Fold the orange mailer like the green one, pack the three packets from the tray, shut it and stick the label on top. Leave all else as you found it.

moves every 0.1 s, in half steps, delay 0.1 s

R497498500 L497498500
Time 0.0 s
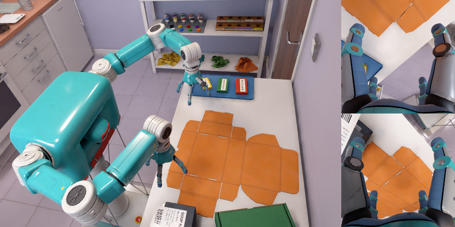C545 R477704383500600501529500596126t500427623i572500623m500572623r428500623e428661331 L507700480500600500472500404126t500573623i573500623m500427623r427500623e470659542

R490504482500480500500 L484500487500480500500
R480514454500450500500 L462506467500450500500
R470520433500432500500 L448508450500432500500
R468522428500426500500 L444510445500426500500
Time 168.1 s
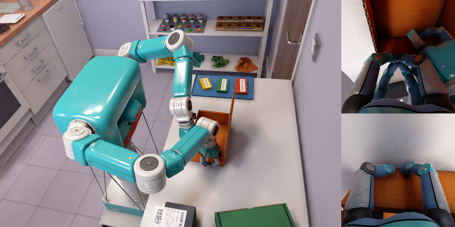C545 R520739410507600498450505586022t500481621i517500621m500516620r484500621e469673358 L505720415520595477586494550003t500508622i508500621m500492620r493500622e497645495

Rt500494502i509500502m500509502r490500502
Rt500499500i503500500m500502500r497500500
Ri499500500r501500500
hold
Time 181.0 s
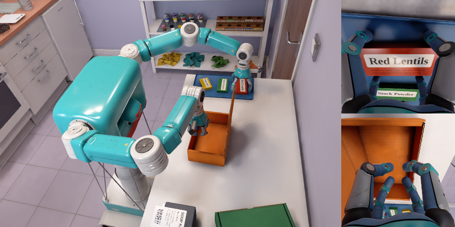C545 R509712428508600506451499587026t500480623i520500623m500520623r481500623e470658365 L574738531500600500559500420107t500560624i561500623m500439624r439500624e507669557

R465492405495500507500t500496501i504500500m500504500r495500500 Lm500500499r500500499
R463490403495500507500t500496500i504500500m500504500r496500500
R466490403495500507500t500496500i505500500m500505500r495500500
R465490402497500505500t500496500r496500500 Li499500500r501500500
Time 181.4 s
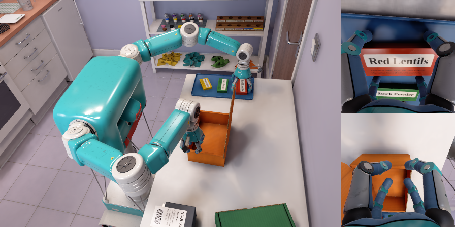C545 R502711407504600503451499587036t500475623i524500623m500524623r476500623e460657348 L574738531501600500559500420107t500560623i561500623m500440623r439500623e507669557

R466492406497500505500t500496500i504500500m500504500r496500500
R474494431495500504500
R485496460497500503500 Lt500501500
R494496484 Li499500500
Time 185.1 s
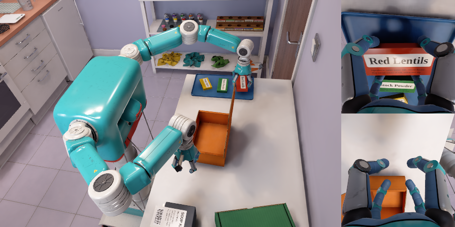C545 R495709388500600500451500587045t500471623i529500623m500529623r471500623e446657335 L573729530500600500560500420082t500550624i548500623m500455623r456500623e507664557

L480418473500486500500m501513499
L467426460500478500500m501513499
L449446446500468500500m501513499
L435470437500458500500m501513499
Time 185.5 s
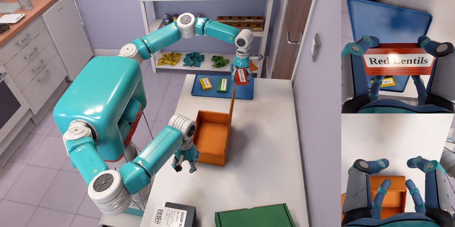C545 R495709388500600500451500587045t500471623i529500623m500529623r471500623e446657335 L566714522500600500572500431082t500550624i548500623m500455623r456500623e504655559

L424484434500452500500m501513498
L421490433500450500500m501513498
L418492430500448500500m501513498e491468495
L418492430500448500500m501512499
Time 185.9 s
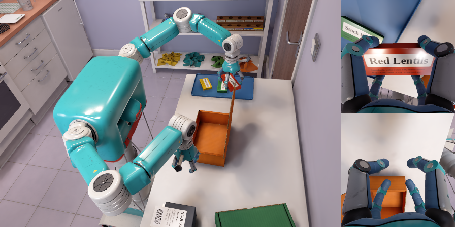C545 R495709388500600500451500587045t500471623i529500623m500529623r471500623e446657335 L550712507500600500592500461082t500550624i548500623m500455623r456500623e501649560

L418492430500448500500m502512499
L421492430500448500500m502512499
L425492429498450501500m502513498
L431494427498454501500m502513498
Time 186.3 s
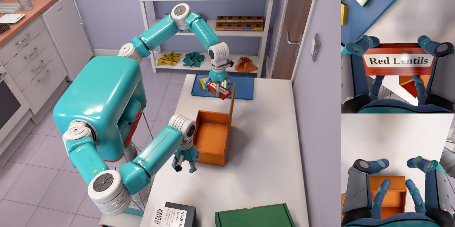C545 R495709388500600500451500587045t500471623i529500623m500529623r471500623e446657335 L534711491500600500600500498082t500550624i548500623m500455623r456500623e501643555

L446496423500460500500m502513498
L460498418501468502500m502512499e509484427
Re500494503 L475500411500476500500m502512499
L485504411500480500500m502512499
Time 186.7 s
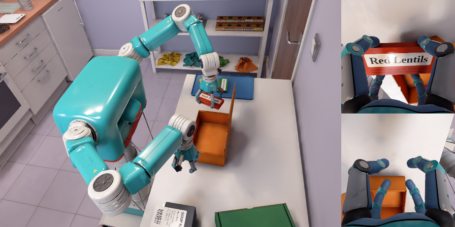C545 R495710388500600500451500587045t500471623i529500623m500529623r471500623e446657335 L525711473500600500597500522082t500550624i548500623m500455623r456500623e503640540

L490504410500482500500m502512499
L491504411500484500500m503512499
L491502411499484498500m503512499
L490502410499484498500m503512498
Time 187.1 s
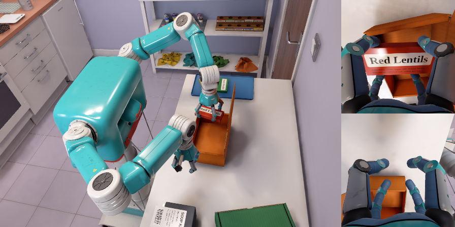C545 R495709388500600500451500587045t500471623i529500623m500529623r471500623e446656335 L523713454500600500594500535081t500550624i548500623m500455623r456500623e504642521

L490502410500484500500m503512498
L491504411500484500500m503512498
L492504418499484498500m503512499
L492502434499488498500m503512499
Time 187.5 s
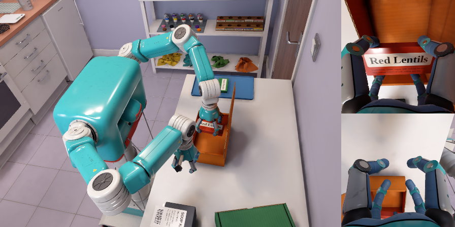C545 R495709388500600500451500587045t500471623i529500623m500529623r471500623e446656335 L521714434500600501589500546081t500550624i548500623m500455623r456500623e501647502

L495498463499494498500i486501499m503512499r509501499
Li486501499m503512499
Li486501499m503512499r508501499
Li486501499m503512499r508501499
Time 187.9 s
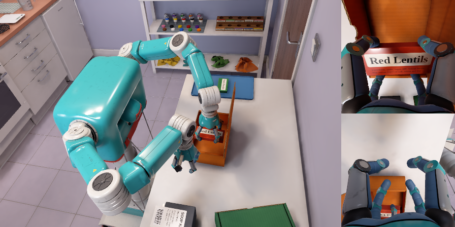C545 R495709388500600500451500587045t500471623i529500623m500529623r471500623e446656335 L521715430500600500587500549081t500550624i548500623m500455623r456500623e500649498

Li486501499m503512499r508501499
Li486501499m503512499r508501499
L500518500i486501499m503512499r508501499
L502554499i486501499m504512498r508501499
L502578499500498500500i486501499m504512498r508501499
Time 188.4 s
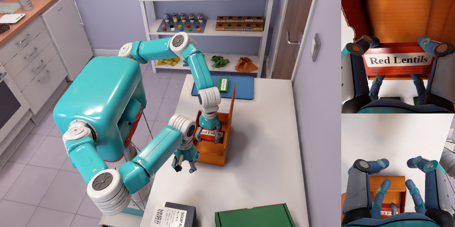C545 R495709388500600500451500587045t500471623i529500623m500529623r471500623e446656335 L521718429500600500587500548081t500550624i548500623m500455623r456500623e500649498

L500580500i486501499m504512498r508501499
L497568500500500500500i486501499m504512499r508501499
L497550500i486501499m504512499r508501499
L498532501i486501499m504512499r508501499
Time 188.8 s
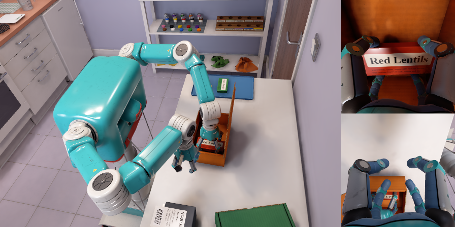C545 R495709388500600500451500587045t500471623i529500623m500529623r471500623e446656335 L522736429500600500587500549081t500550624i548500623m500455623r456500623e502660495

L498520501i486501499m504512499r507501499
L498512501t500498500i493500500m502506500r504500500
L498508501t500500501i499500500m500501500r500500501
Lt500501500i501500500m500498500r498500500
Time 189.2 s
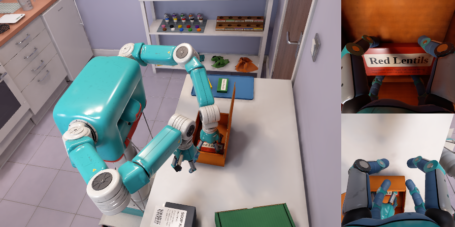C545 R495709388500600500451500587045t500471623i529500623m500529623r471500623e446656335 L522738429501600500587500549083t500551624i549500623m500455623r456500623e502661495

Lt500503500i503500500m500497500r497500500
Lt500504500i503500500m500496500r495500500
Lt500508499i508500500m500489500r487500500
Lt500508499i509500500m500487500r485500500
Lt500505499i509500500m500487500r483500500
Lt500499500i507500500m500490499r485500499
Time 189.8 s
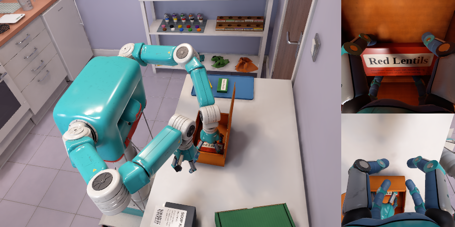C545 R495709388500600500451500587045t500471623i529500623m500529623r471500623e446656335 L522738429500600499587500549102t500560623i556500623m500445623r448500623e502661495

Lt500497500m500497500r488500499
Lt500497500m500502500r492500499
Li503500500m500504500r503500500
Li501500500r505500501
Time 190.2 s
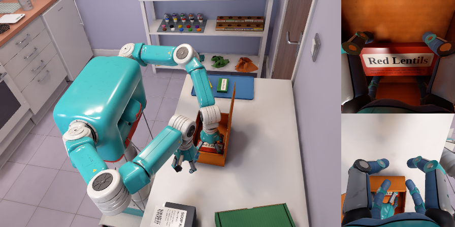C545 R495709388500600500451500587045t500471623i529500623m500529623r471500623e446656335 L522738429500600500587500549105t500558623i558500623m500439623r436500622e502662495

Lt500497501i496500501m500504501r506500502
Lt500493501i489500501m500510502r511500503
Lt500489501i483500501m500515502r517500503
Lt500489500m500515501
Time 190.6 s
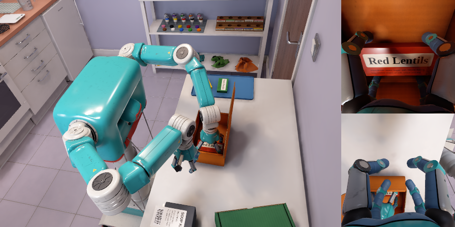C545 R495709388500600500451500587045t500471623i529500623m500529623r471500623e446656335 L522738429500600500587500549098t500555624i556500623m500443623r439500623e502661495

Li487500500r515500501
Lt500500499i495500500m500505500r508500500
Lt500505500i503500500m500496500r500500499
Li504500500m500495500r498500500
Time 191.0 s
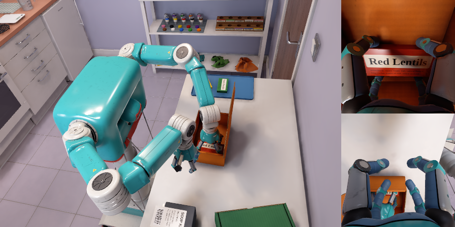C545 R495709388500600500451500587045t500471623i529500623m500529623r471500623e446656335 L522738429500600499587500549083t500548623i548500624m500451624r446500624e502661495

L498484504t500504500i505500500m500494500r496500500
L497444503t500506500i509500499m500491499r497500499
L498406501m500494499r498500499
L498396504i504500499m500497499
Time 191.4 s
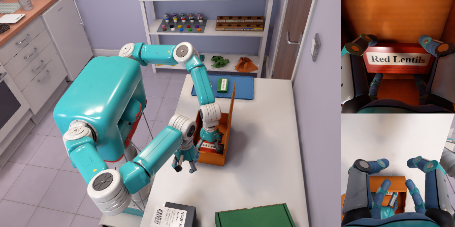C545 R496710388500600500451500587045t500471623i529500623m500529623r471500623e446656335 L522731429500600500587500549096t500554623i554500623m500445624r444500624e501656496

L500412521500504500500
L503436544500508500500
L504458570500512500500
L505478590500516500500e515466587
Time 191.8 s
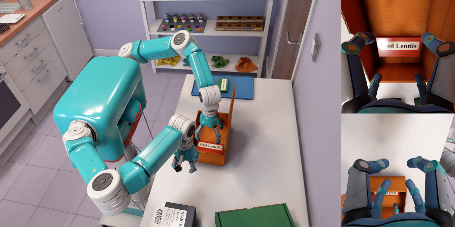C545 R495709388500600500451500587045t500471623i529500623m500529623r471500623e446656335 L522714436500600500589500545100t500557624i557500623m500443623r443500623e502646506

L505488603501520502500e513472596
R498498501 L506492607501520502500
L505492605500518500500
L506492607500518500500
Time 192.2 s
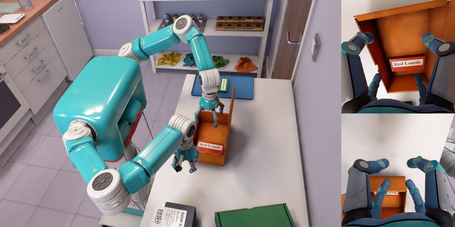C545 R495709388500600500451500587045t500471623i529500623m500529623r471500623e446656335 L524712458500600500595500532100t500557624i557500623m500443623r443500623e504641528

L508492606500522500500
L511494603501524502500
L515498602501530502500
L524500600500540500500
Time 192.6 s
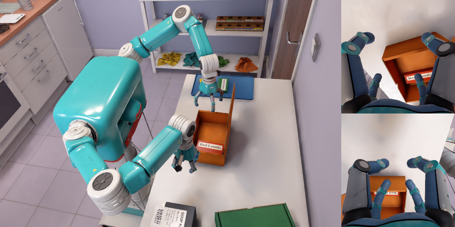C545 R495709388500600500451500587045t500471623i529500623m500529623r471500623e446656336 L525711478500600500598500519100t500557624i557500623m500443623r443500623e502641544

L532504598500550500500t500501499i501500500m500499500r499500500e480514576
L538506596500556500500
L540508594500560500500t500501500
L541508596500562500500
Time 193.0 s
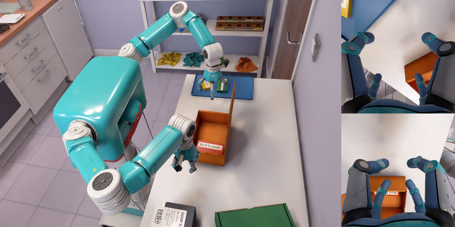C545 R495709388500600500451500587045t500471623i529500623m500529623r471500623e446656335 L533713502500600500598500478101t500557623i557500623m500442623r442500623e497646565

L541508596500562500500
L543508595500562500500
L541510593500562500500
L541510596500562500500e480516535
